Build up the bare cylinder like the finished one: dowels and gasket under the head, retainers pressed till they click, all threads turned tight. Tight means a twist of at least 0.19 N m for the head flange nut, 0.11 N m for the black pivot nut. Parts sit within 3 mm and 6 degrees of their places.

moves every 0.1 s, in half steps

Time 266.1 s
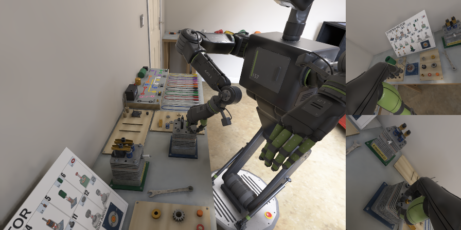C534 R527629415498597525400499496006t515533624i516562625m507545563r490542556l478541551e518551465 L565577334500600501591500542096t515512623i521394624m504394625r487393622l472396602e644575323

R504496506500392500500e480460565
R504498508500392500500m500500501r500500501l500500501e473486585
R504500508500390500500t500499500m500500502r500499502l501498502
R502500508500392500500t500498501m500499507r500498506l501498505
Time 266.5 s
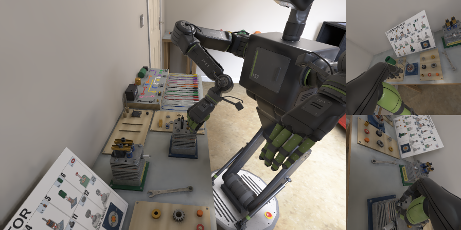C534 R528629415479597515435498424006t515533624i516563625m507545563r490542557l478541552e513547483 L565577334500600501591500542096t515512623i521394624m504394625r487393622l472396602e643575323

R500498508498392500500m500499505r500500505l500499504e489480606
R500498508498396498500m500499507r500499503l500499503e501470588
R500498506498408498500m500500505r500500502l500500502e510458556
R498498504498426500500m500499503r500499503
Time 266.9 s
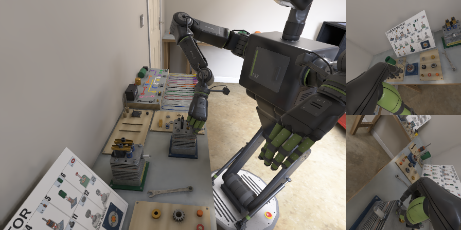C534 R528629416474597496507498400008t515531625i516563625m507544571r490540562l478539556e512540501 L565577335500600501591500542096t515512623i521394624m504394625r487393622l472396602e644575323

R496498502500456500500m499500502r500500502l500500502
R498498500500484498500r500500502
Rl500500502
Rm500500501r500500501
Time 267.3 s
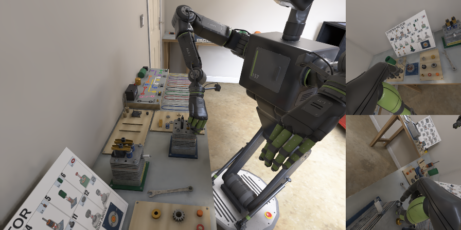C534 R528628415476597491527498404008t515531625i516563625m506543573r490540565l478539558e514535500 L565577334500600501591500542096t515512623i521394624m504394625r487393622l472396602e644575323

hold
Rm500500501r500500501
R500498502500506500500t500505500i500496500
R502498502500516500500
